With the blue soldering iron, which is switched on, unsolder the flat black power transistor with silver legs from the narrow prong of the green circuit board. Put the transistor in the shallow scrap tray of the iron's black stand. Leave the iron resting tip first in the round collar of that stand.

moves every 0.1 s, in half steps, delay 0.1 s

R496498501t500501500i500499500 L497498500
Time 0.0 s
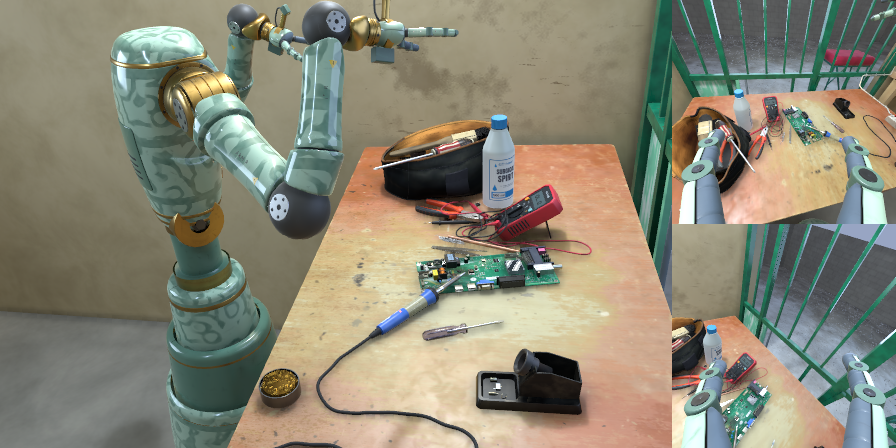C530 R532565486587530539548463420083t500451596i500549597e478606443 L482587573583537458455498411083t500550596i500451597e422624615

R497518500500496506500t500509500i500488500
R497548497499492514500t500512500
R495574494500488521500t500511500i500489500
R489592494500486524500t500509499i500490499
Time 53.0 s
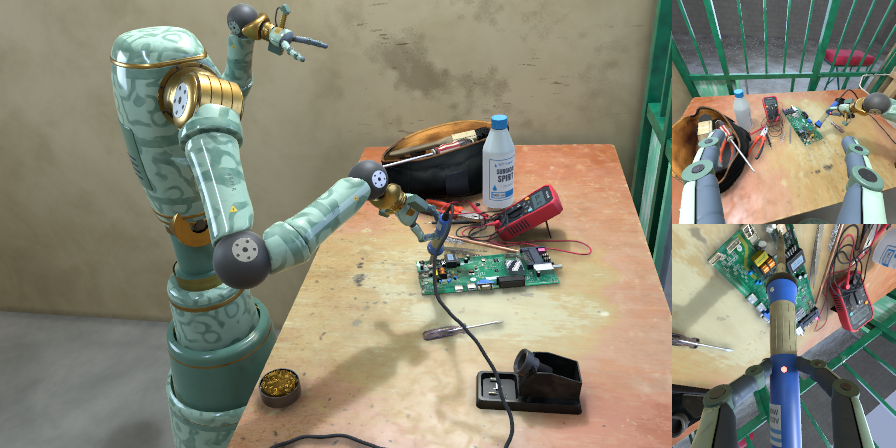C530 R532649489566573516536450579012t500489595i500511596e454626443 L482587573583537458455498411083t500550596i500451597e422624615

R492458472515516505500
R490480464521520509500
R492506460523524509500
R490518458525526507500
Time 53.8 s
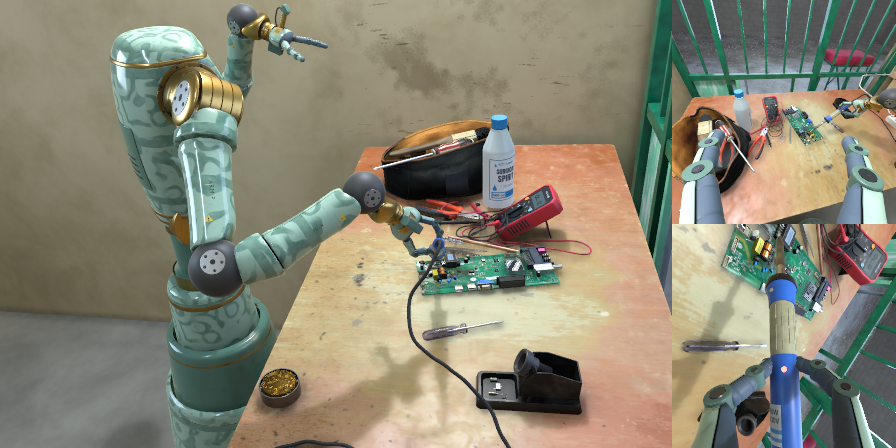C530 R528649473563575519565436541012t500489595i500511596e443630446 L482587573583537458455498411083t500550596i500451597e422624615

R484522469523526509500
R481524472523526509500
R481524474526526509500
R479524476526526509500
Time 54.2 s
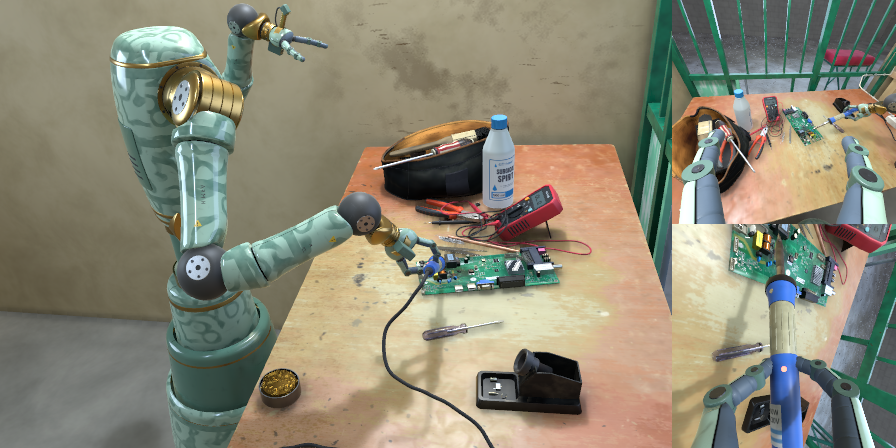C530 R525655467561576521575436515012t500489595i500511596e437633449 L482587573583537458455498411083t500550596i500451597e422624615

R479522479523526509500
R477522483523526509500
R477522486526526509500
R477522488526526509500
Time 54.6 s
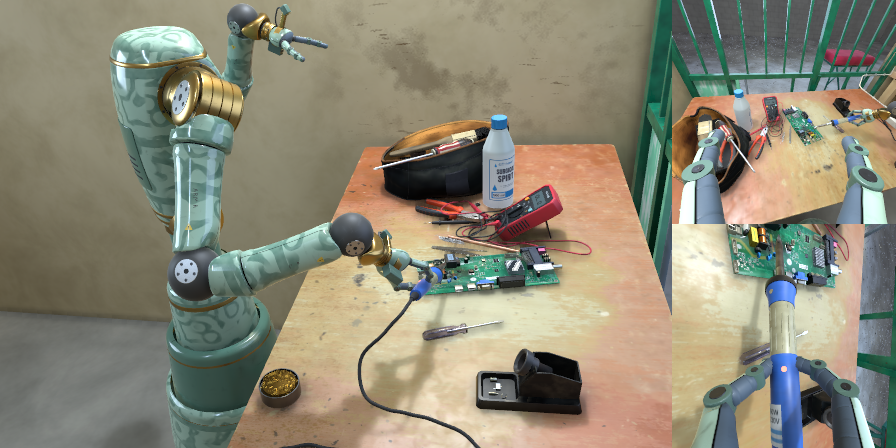C530 R520660463560576524580441487012t500489595i500511596e432636453 L482587573583537458455498411083t500550596i500451597e422624615

R478522490523526509500
R479522491523524509500
R479522491525524510500
R479520494525526510500
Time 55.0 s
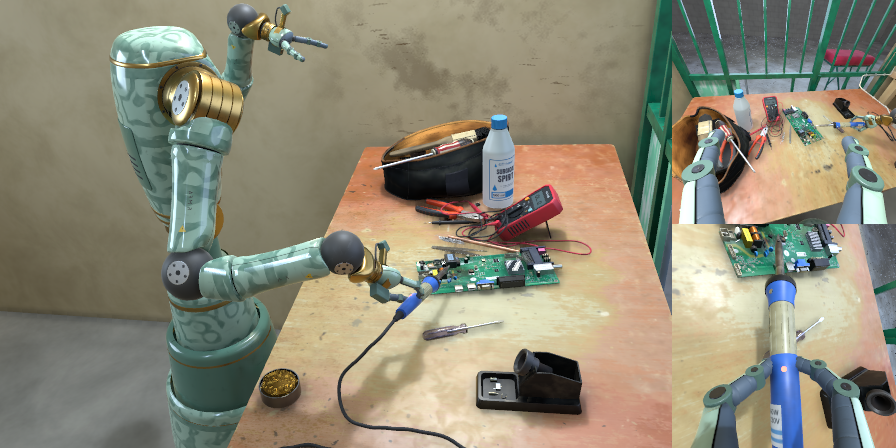C530 R516665461560576527579451462012t500489595i500511596e428639457 L482587573583537458455498411083t500550596i500451597e422624615

R479520497525526507500
R479518500525526507500
R480516501525526510500
R483516504525526510500
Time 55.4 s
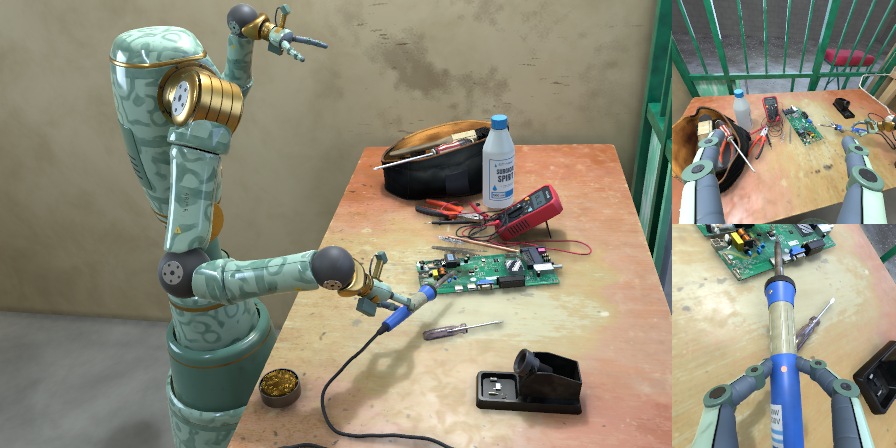C530 R512670461560575529572466439012t500489595i500511596e425641462 L482587573583537458455498411083t500550596i500451597e422624615

R482514507526526509500
R484512509525526507500t500530478i500462457
R484510509523526509500
R485508510523524509500
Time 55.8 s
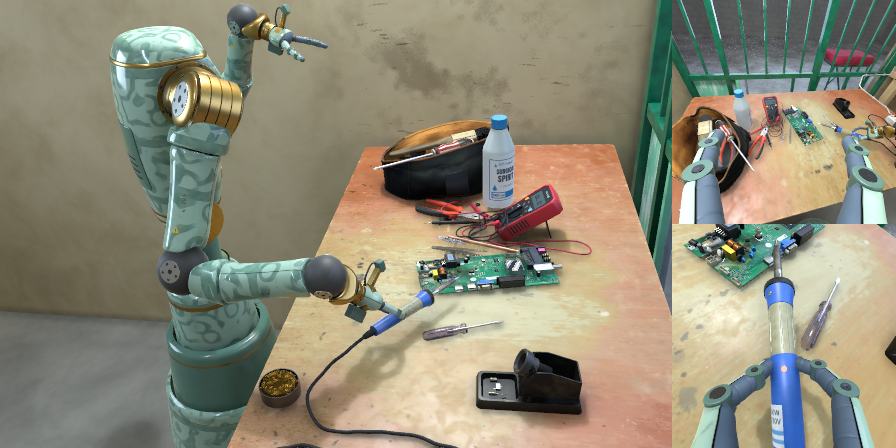C530 R509673462561573531561482423012t500489595i500511596e423643467 L482587573583537458455498411083t500550596i500451597e422624615

R488508510521520509500
R491522511517516507500
R492536512511514504500
R491536511508510503500
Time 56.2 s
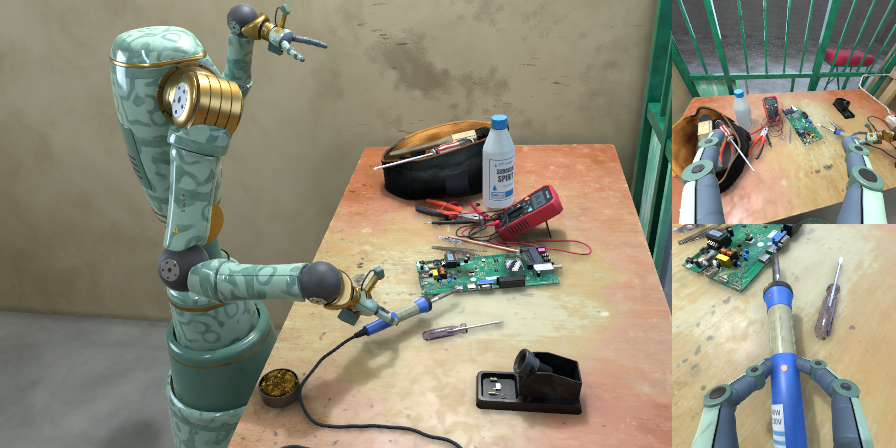C530 R507678465561572532549497413012t500489595i500511596e422645473 L482587573583537458455498411083t500550596i500451597e422624615

R494526508506506500500
R497514503503502500500
hold
hold
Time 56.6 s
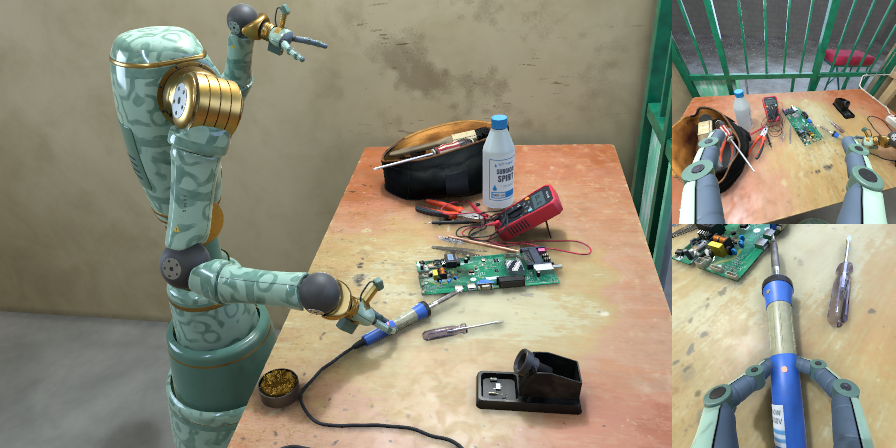C530 R507682466561572533547500412012t500489595i500511596e422645475 L482587573583537458455498411083t500550596i500451597e422624615

R497500500t500524485i500465470
Rt500509496i500485493
Rt500499500i500501500
Rt500497500i500503500
Rt500495500i500504500
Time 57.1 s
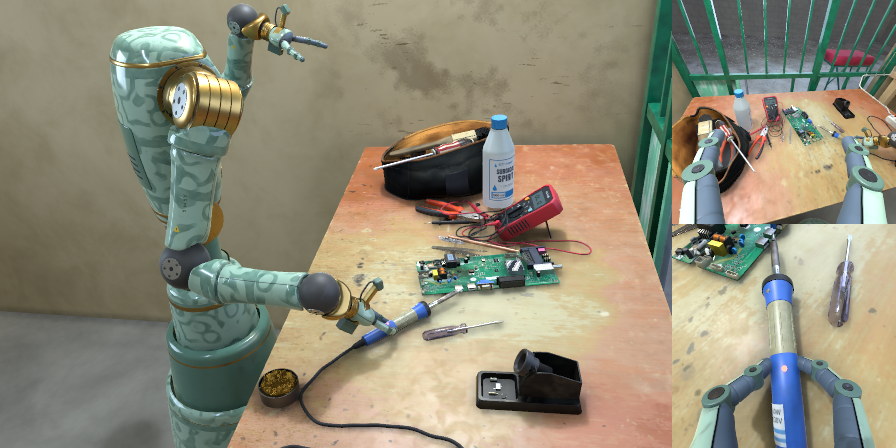C530 R506682466561572533547500412017t500486596i500514597e422645475 L482587573583537458455498411083t500550596i500451597e422624615

Rt500491500i500508500
Ri500509500
Ri500506500
Ri500502500
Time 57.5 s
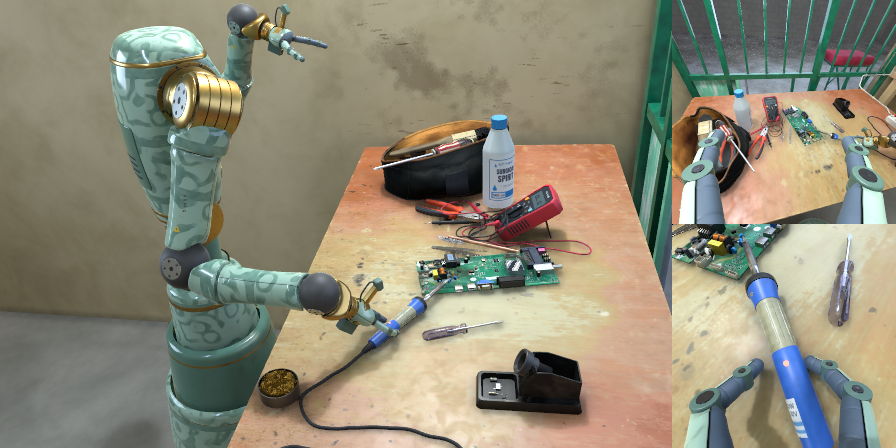C530 R506682466561572533547500412032t500479596i500521597e422645475 L482587573583537458455498411083t500550596i500451597e422624615

hold
R499494498
R492468494
R486442496t500500501
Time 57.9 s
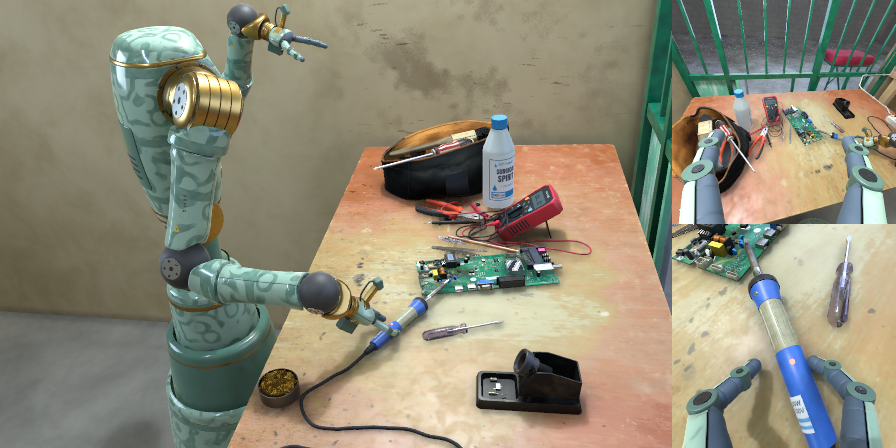C530 R506679466561572533547500412034t500478596i500522597e421645474 L482587573583537458455498411083t500550596i500451597e422624615

R497434521497500505500e499500498
R515440551494498511500
R530454574492498515500 L498500501
R539468588492498518500
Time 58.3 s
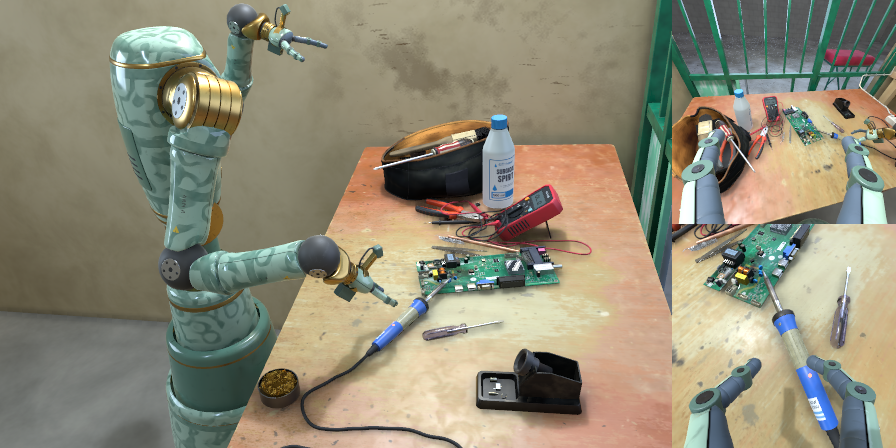C530 R509667475555578530548500412034t500478597i500522597e424646474 L482587573583537458455498411083t500550596i500451597e422624615

R543476595490498519500
R541482597490498519500
R538496596489498520500
R534510597489498520500
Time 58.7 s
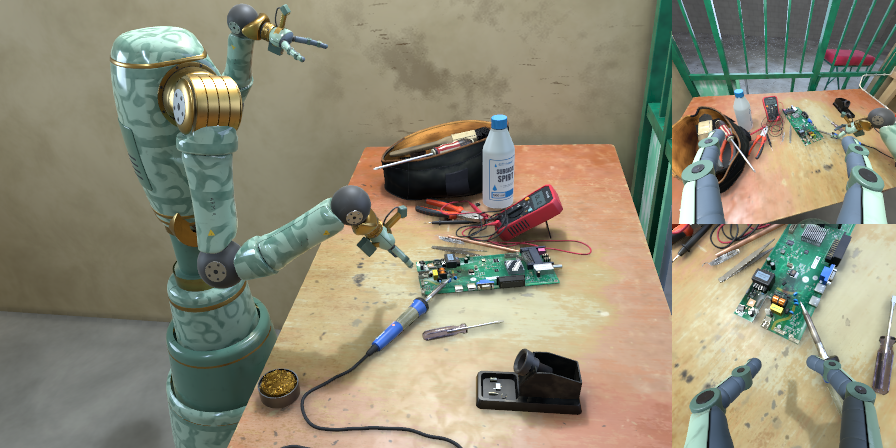C530 R518664496543587524549500413034t500478597i500522597e441650481 L482587573583537458455498411083t500550596i500451597e422624615

R531516594487498519500
R526518586489498518500
R521528561493498514500
R516540537
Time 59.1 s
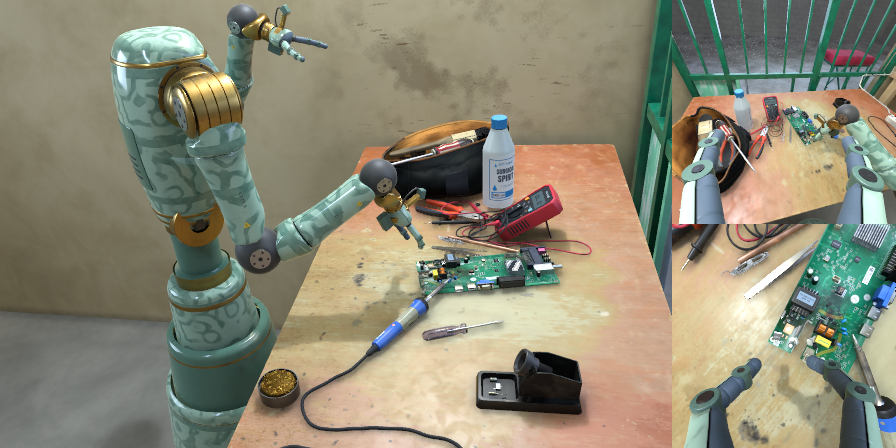C530 R524669514531594518551500414034t500478597i500522597e453650491 L482587573583537458455498411083t500550596i500451597e422624615

R510540518500500503500
R505532506
R501518502
hold
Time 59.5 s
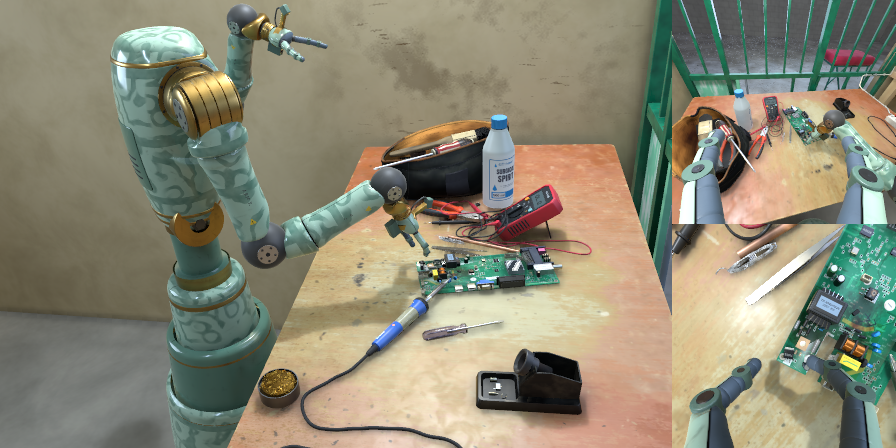C530 R525676516529594517551500414034t500478597i500522597e453650492 L482587573583537458455498411083t500550596i500451597e422624615

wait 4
R499498498
hold
hold
R500502497t500512500i500488500
R500504497
R499506498t500506500i500494500
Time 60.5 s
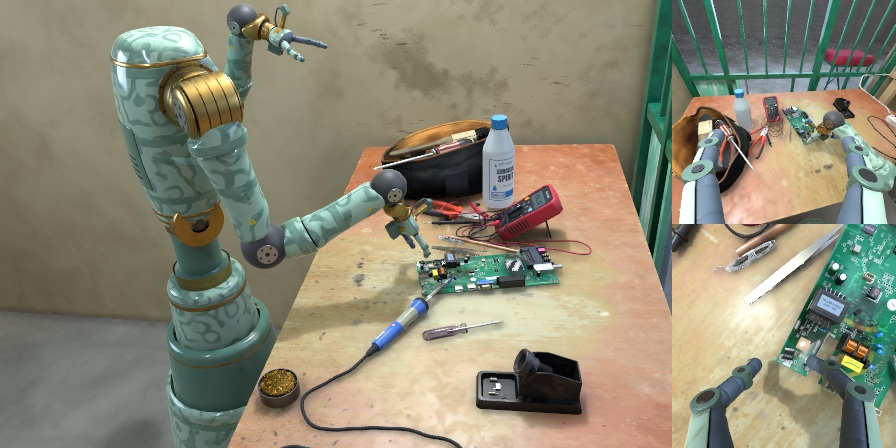C530 R526677516529594518551500414030t500479597i500521597e453650492 L482587573583537458455498411083t500550596i500451597e422624615

R499508498t500512496i500484494
R499508498t500502500i500497500
R499508498500502500500t500511495i500485494
R499506498t500498501i500504502
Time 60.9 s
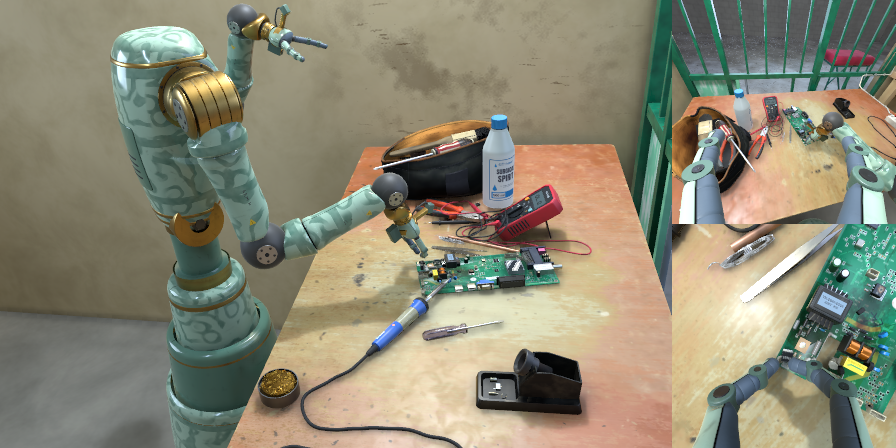C530 R526679516529594517550500414003t500492595i500506595e453650492 L482587573583537458455498411083t500550596i500451597e422624615

R499504498t500497501i500504502
R500504500
hold
R499500498
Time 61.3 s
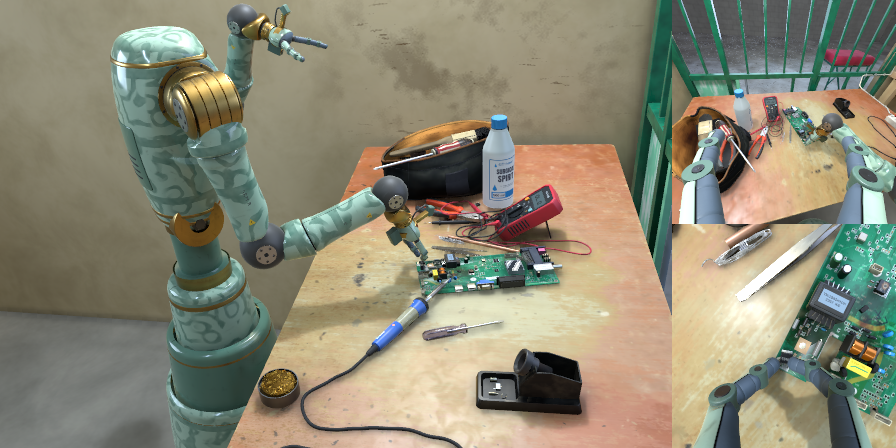C530 R526680516529594517550500413008t500490596i500509597e453650492 L482587573583537458455498411083t500550596i500451597e422624615

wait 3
R500500500
R502502499
R502504499
R500504497
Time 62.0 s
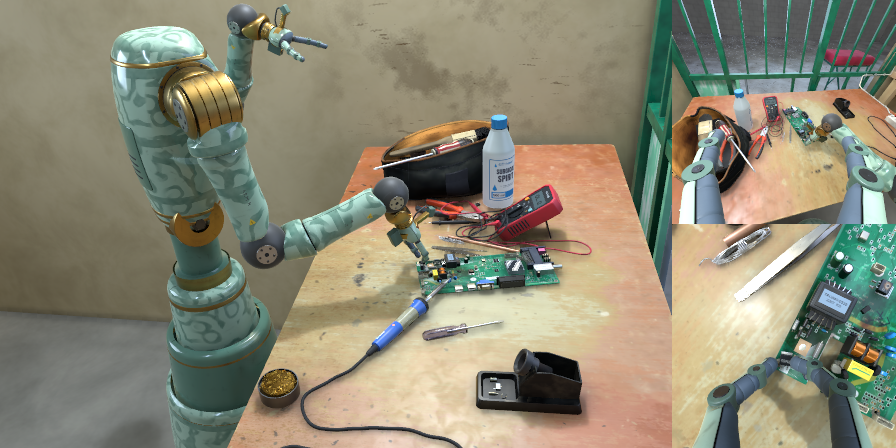C530 R526680516529594517550500413009t500490596i500510597e453650492 L482587573583537458455498411083t500550596i500451597e422624615

R499504498
R499504498
R499506498
R499504498
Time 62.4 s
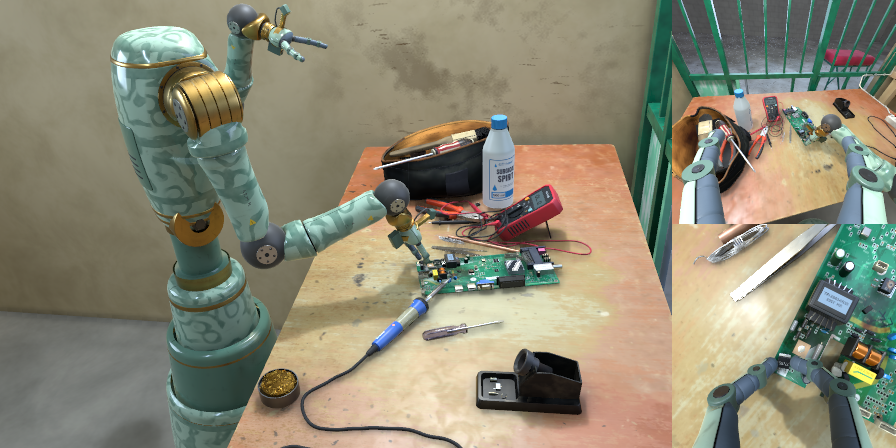C530 R527682516530594517550500413009t500490596i500510597e453650492 L482587573583537458455498411083t500550596i500451597e422624615

hold
hold
Rt500505500i500495500
hold
Rt500503500
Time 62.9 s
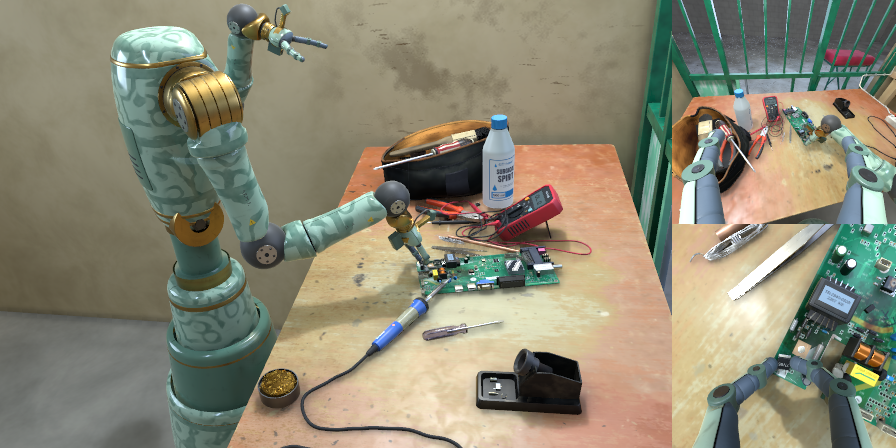C530 R527682515530594517550500413007t500491597i500509597e453650492 L482587573583537458455498411083t500550596i500451597e422624615

R499502498t500504498i500494497
Rt500507496i500489494
hold
Rt500508497i500490496
Ri500490496
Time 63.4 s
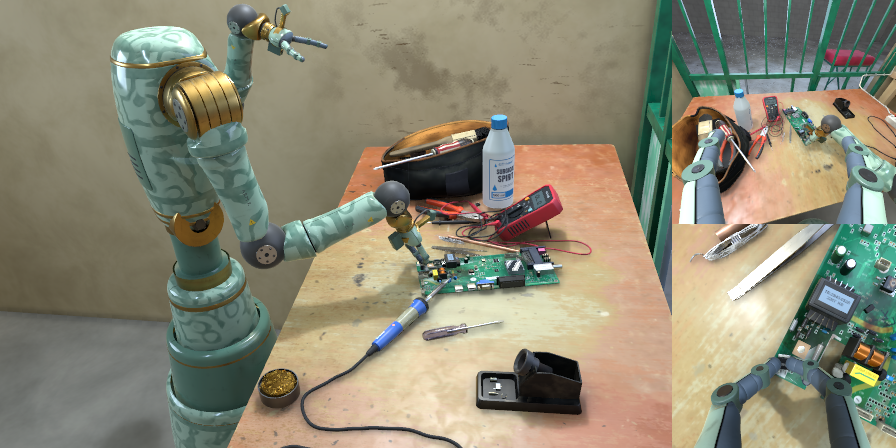C530 R527682515530594517550500413000t500494595i500505595e453650492 L482587573583537458455498411083t500550596i500451597e422624615

R498500501t500507497i500489495
R498496501
R499492498
R499484498t500505498i500491496
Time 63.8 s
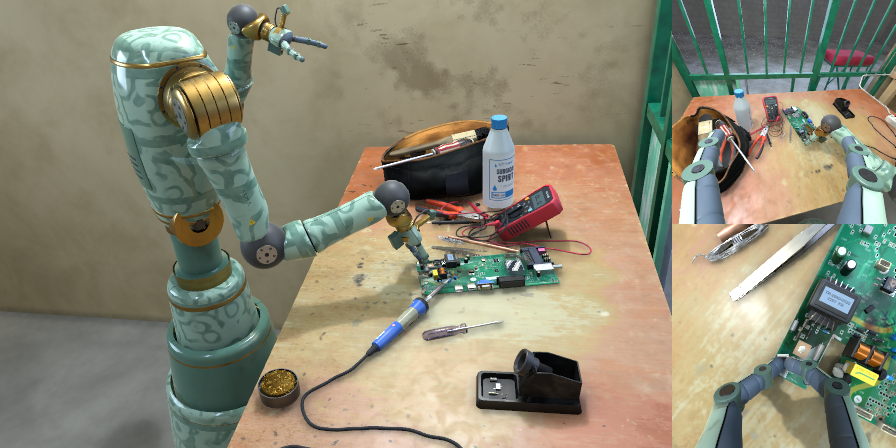C530 R527682516529594517550500413000t500495595i500505596e453650492 L482587573583537458455498411083t500550596i500451597e422624615

R499480498t500503499i500495498
R499476498t500502499i500496498
R499476498
R499478498
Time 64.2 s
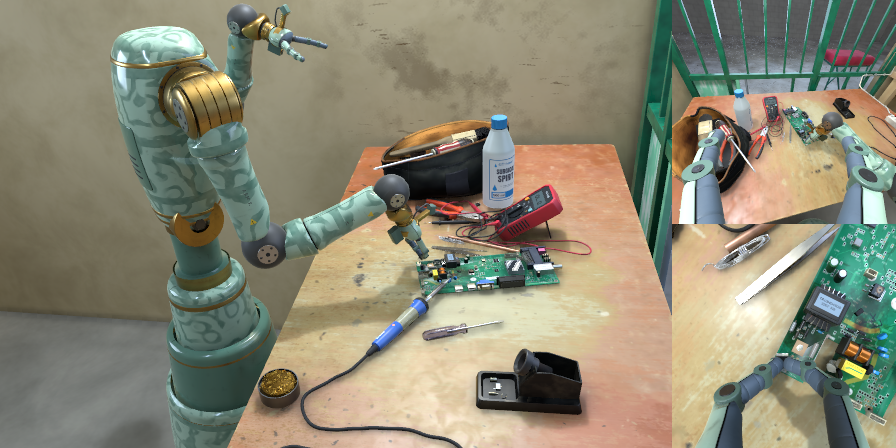C530 R527678515530594517550500413000t500494596i500505596e454650492 L482587573583537458455498411083t500550596i500451597e422624615

R497484500
hold
R500496500
hold
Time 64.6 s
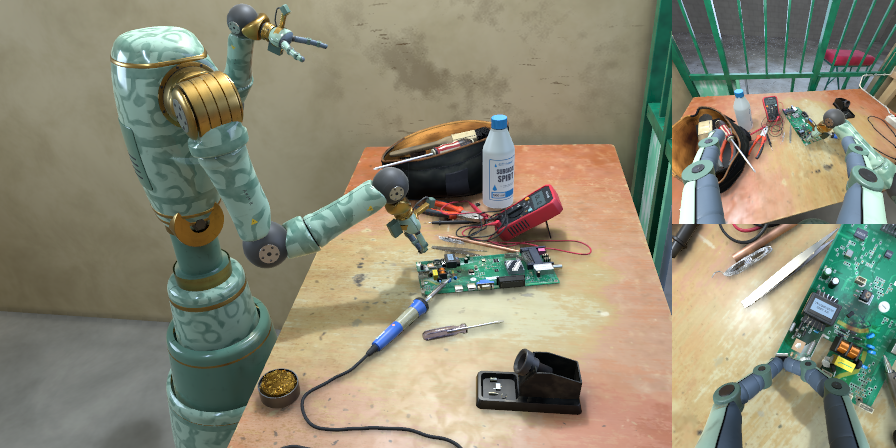C530 R526675516530594517550500413000t500494596i500504595e454650492 L482587573583537458455498411083t500550596i500451597e422624615

hold
R500474487499502498500
R502450472500506497500
R506456442502516496500
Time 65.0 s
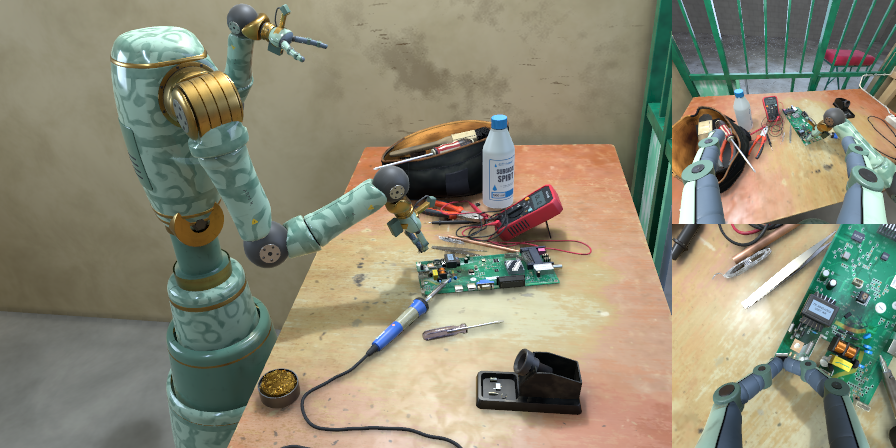C530 R527671514530594516549500413000t500494596i500504595e456650492 L482587573583537458455498411083t500550596i500451597e422624615

R509470416502522496500
R510478401500524494500
R510480399500526494500
R510482399500526494500
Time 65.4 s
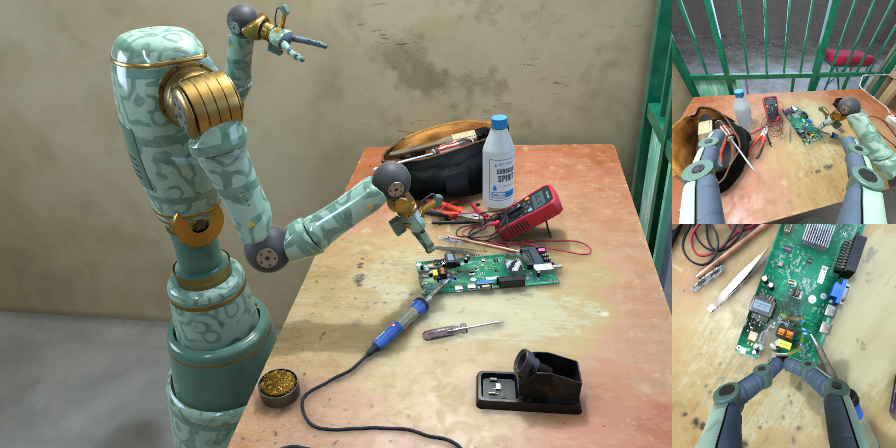C530 R529665496536592512534499406000t500494596i500504595e456649485 L482587573583537458455498411083t500550596i500451597e422624615

R511480400501526492500
R513482399501526492500
R513488399500524494500
R516496399500522494500
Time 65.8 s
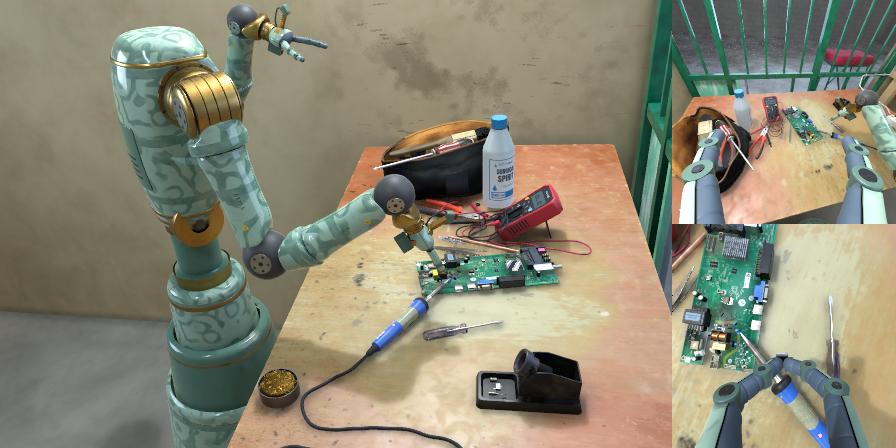C530 R532662476542591506517499402000t500494596i500504595e456648480 L482587573583537458455498411083t500550596i500451597e422624615

R517504401500520494500e514484461
R517508401500520494500
R519508399500522494500
R519508399500522494500
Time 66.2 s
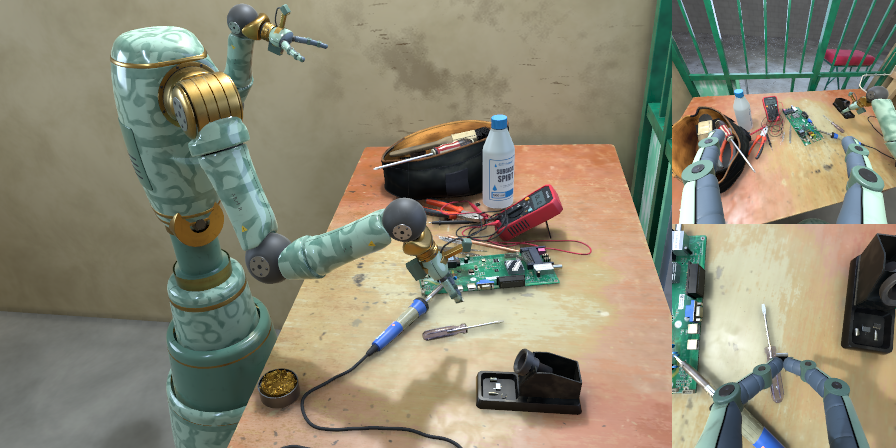C530 R537663452546589499499499400000t500494596i500504595e461644471 L482587573583537458455498411083t500550596i500451597e422624615

R518508402500520494500
R518512411499518496500
R518518423499516496500
R519530449500510497500
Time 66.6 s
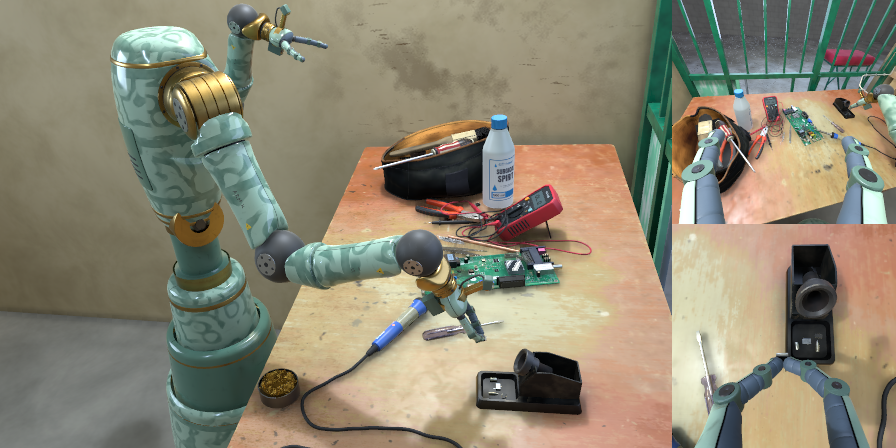C530 R541665431549587492485499401000t500494596i500504595e467638464 L482587573583537458455498411083t500550596i500451597e422624615

R519542476
R515538493
R511528498
R506514500
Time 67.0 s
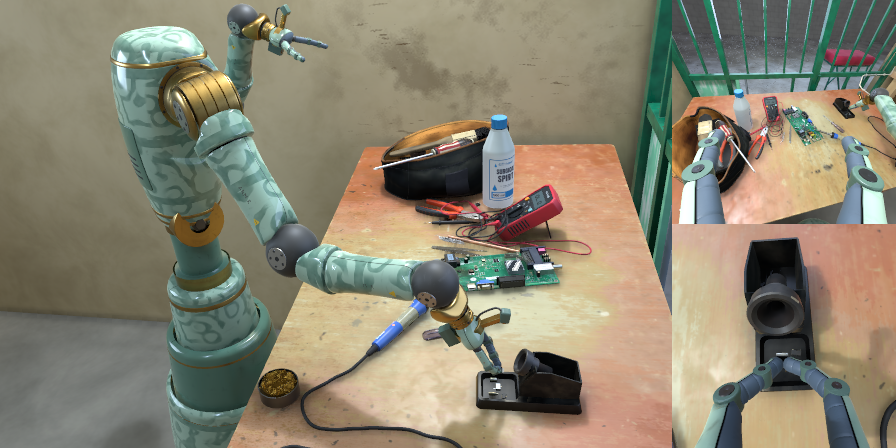C530 R545673426549587491482500402000t500494596i500504595e471636463 L482587573583537458455498411083t500550596i500451597e422624615

hold
hold
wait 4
R497498503
hold
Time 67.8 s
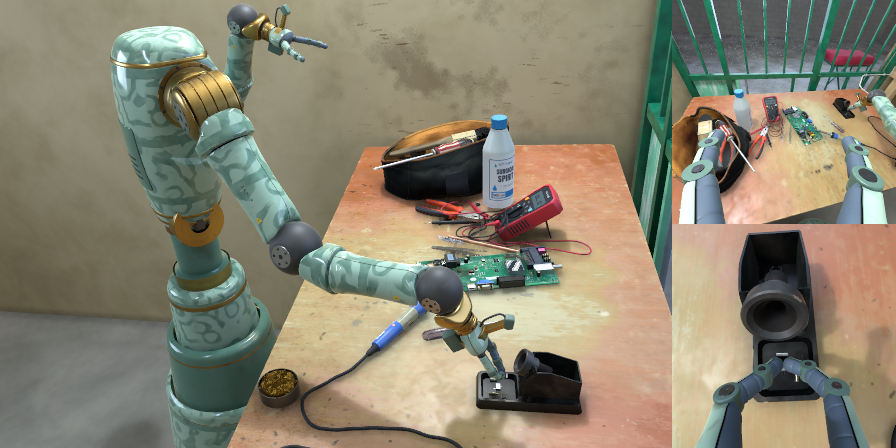C530 R546675426549587491482500402000t500494596i500504595e472636464 L482587573583537458455498411083t500550596i500451597e422624615

hold
hold
R502502499
R506508498
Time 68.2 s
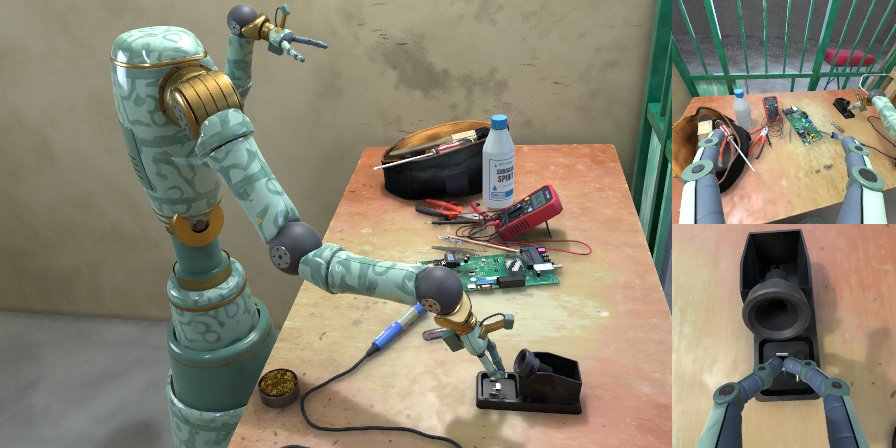C530 R546676426549587491482500402000t500494596i500504595e472636464 L482587573583537458455498411083t500550596i500451597e422624615

R509512498
R507514499
R504512499
R502510499
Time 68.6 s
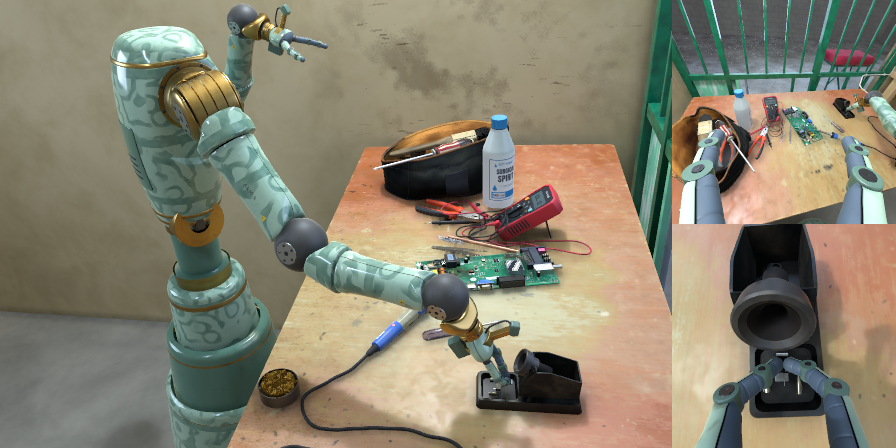C530 R548679425549587491482500402000t500494596i500504595e474634463 L482587573583537458455498411083t500550596i500451597e422624615

R500508500
R498506501
hold
hold
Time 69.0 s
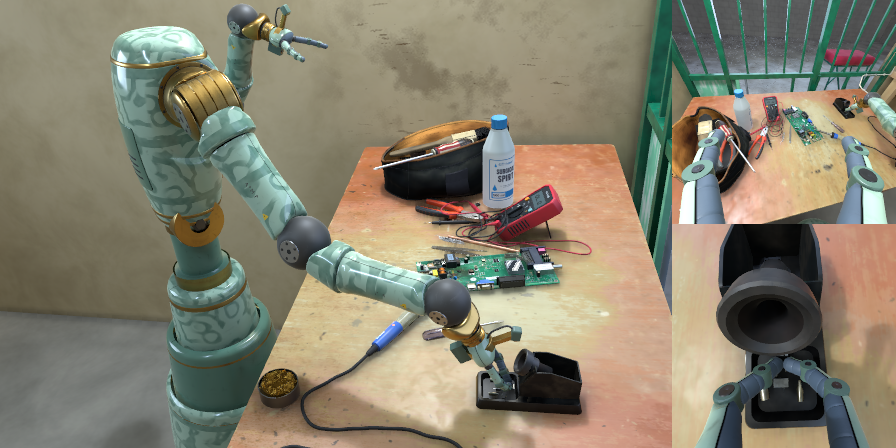C530 R549681425549587491482500402000t500494596i500504595e475633463 L482587573583537458455498411083t500550596i500451597e422624615

hold
Rt500502499i500497499
Rt500499500i500501500
Rt500495501i500505501
Rt500494501i500507501
hold
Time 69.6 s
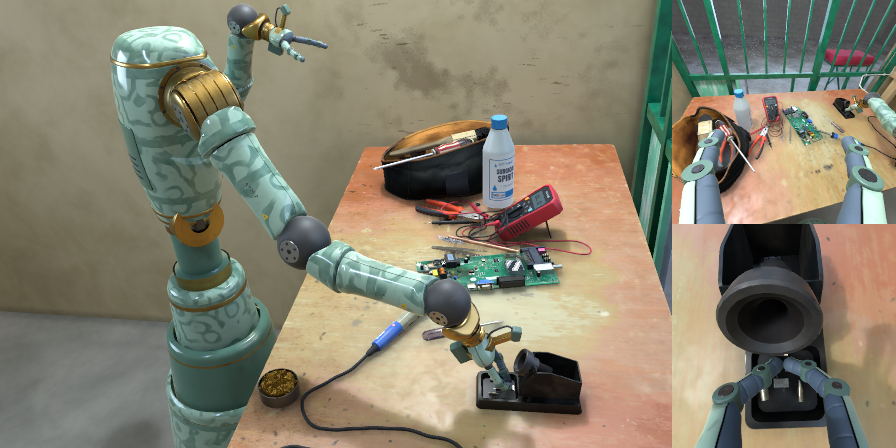C530 R549681425549587491482500402004t500492596i500506596e475633463 L482587573583537458455498411083t500550596i500451597e422624615

hold
hold
hold
R496488501
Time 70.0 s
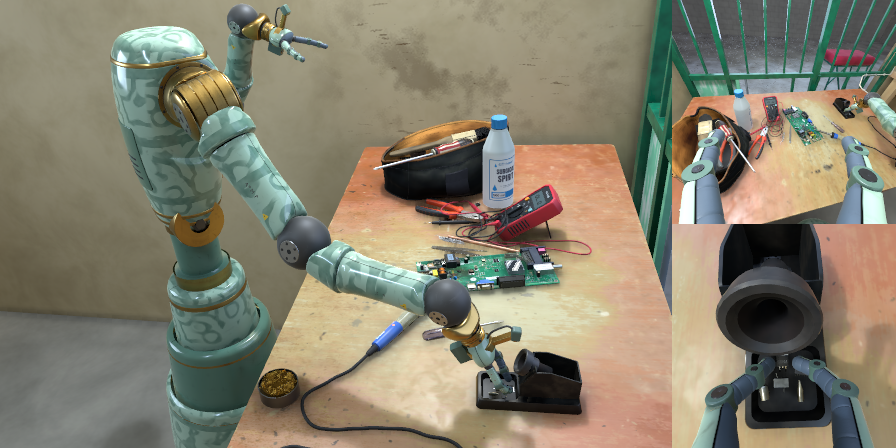C530 R549681425549587491482500402012t500488597i500511597e475633463 L482587573583537458455498411083t500550596i500451597e422624615

R493470501
R486450502
R476432505
R468430512500496497500
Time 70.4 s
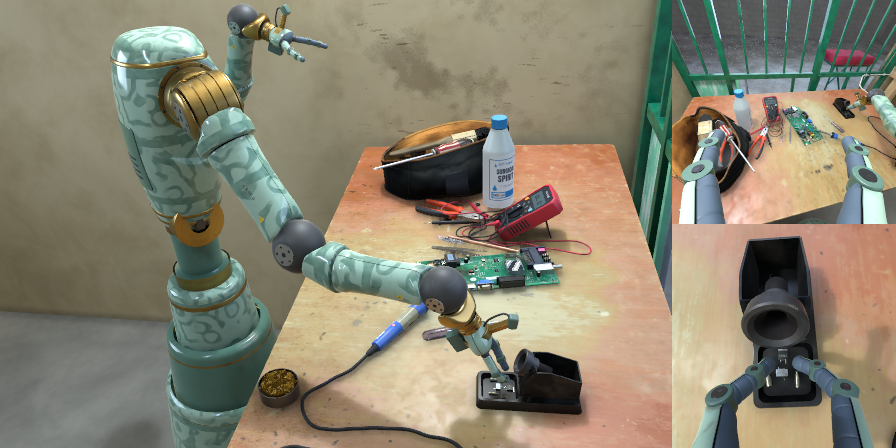C530 R547673426549587491482500402013t500488597i500511597e473635463 L482587573583537458455498411083t500550596i500451597e422624615

R459444523502486496500
R457462529503476495500
R456478535502468493500
R458488537503466492500
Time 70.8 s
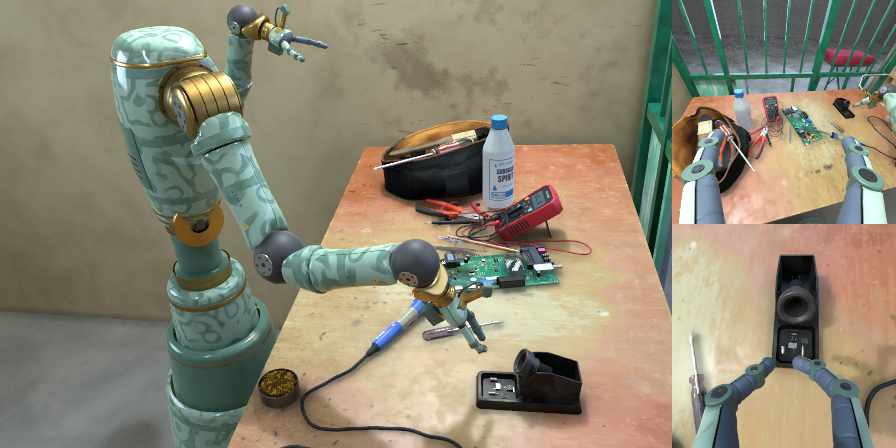C530 R538662432553585500498501400013t500488597i500511597e462640464 L482587573583537458455498411083t500550596i500451597e422624615

R458492537503466492500
R459492538503466492500
R459492538502464490500
R456496538502464490500
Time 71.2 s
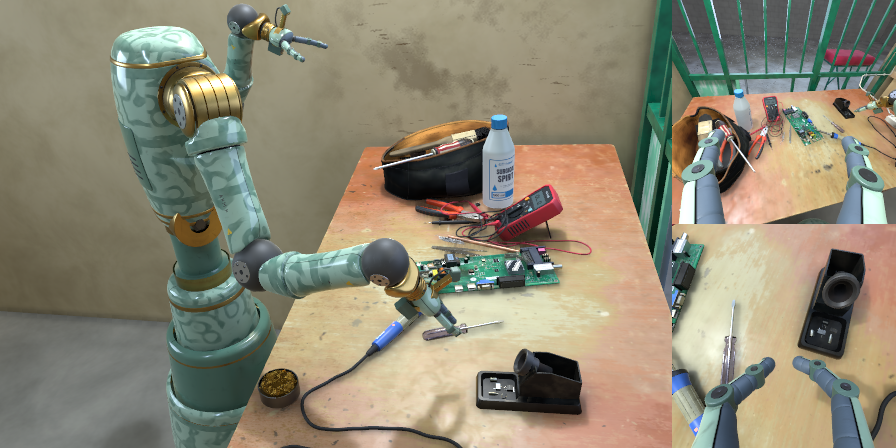C530 R529661440556581516524503403013t500488597i500511597e453643465 L482587573583537458455498411083t500550596i500451597e422624615

R452504539503466492500
R447510540503466492500
R446514539503466492500
R446514539503466492500
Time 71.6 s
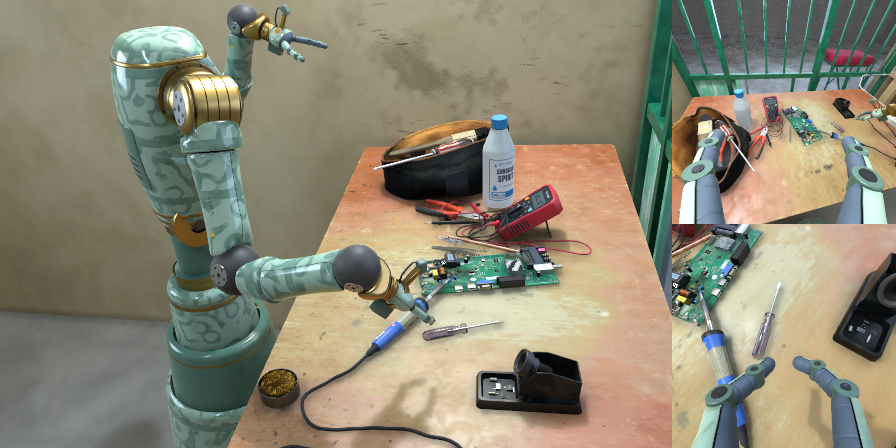C530 R520662448555577531546503411013t500488597i500511597e445645466 L482587573583537458455498411083t500550596i500451597e422624615

R449514539502466493500
R452512536502470493500
R458512531503474495500
R466510524503478495500
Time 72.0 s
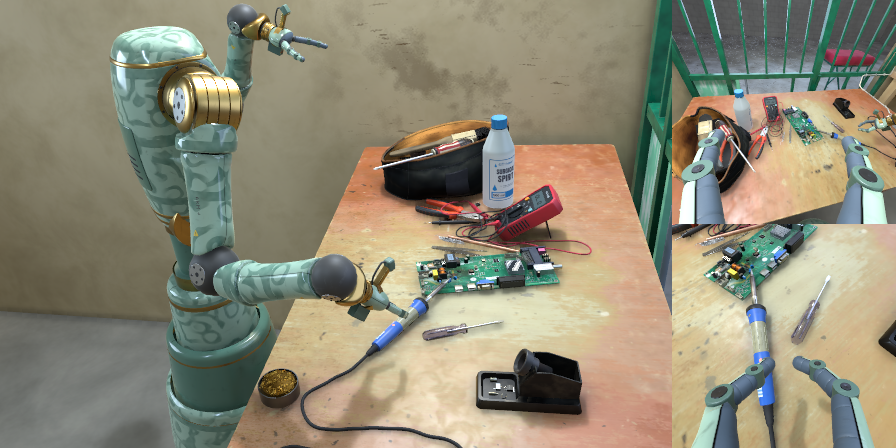C530 R509665456551574545565501424013t500488597i500511597e436646469 L482587573583537458455498411083t500550596i500451597e422624615

R472506519502482496500
R481504514500488497500
hold
hold
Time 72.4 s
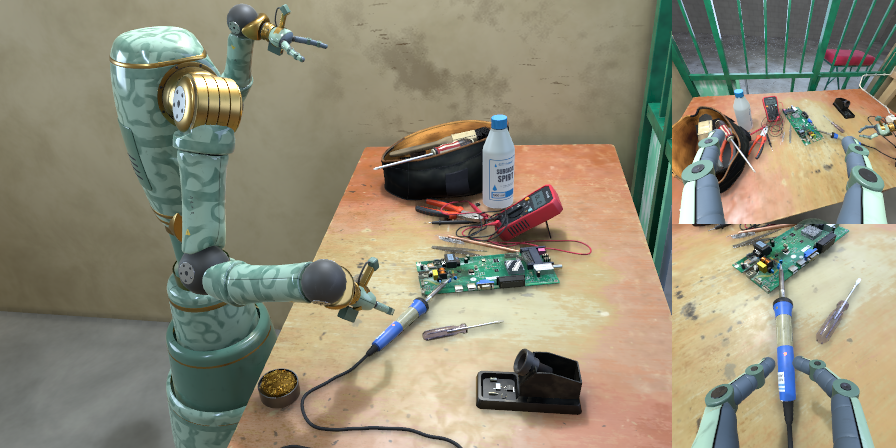C530 R504667460547572551574500432013t500488597i500511597e431646470 L482587573583537458455498411083t500550596i500451597e422624615

hold
hold
hold
R499500498
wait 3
